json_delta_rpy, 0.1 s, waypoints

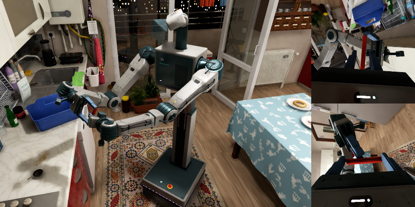R 699 -176 382, 6 92 -40, 24 -40 -89, 99. L 698 -152 380, -41 -89 -22, 78 -46 41, 34. Camera 1266 576 1012, -71 -45 -54, -54 84 0

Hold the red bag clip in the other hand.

{"right": {"position": {"x": 0.4, "y": 0.3, "z": 0.1}, "rotation": {"roll": -0.3, "pitch": 0.1, "yaw": -0.2}, "grip": 0.81}, "left": {"position": {"x": 0.7, "y": 1.3, "z": 0.0}, "rotation": {"roll": 0.2, "pitch": -0.5, "yaw": 0.5}, "grip": 0.00}}
